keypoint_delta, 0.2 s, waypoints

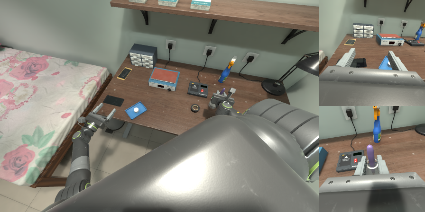R 379 609 473, 32 42 85, 93 0 -36, 27. L -312 641 388, 43 5 90, 90 0 -43, 85. Camera 776, 0 85 53, 100 0 0

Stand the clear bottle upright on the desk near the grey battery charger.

R506512482523500495511500491 L500500500500500500500500500
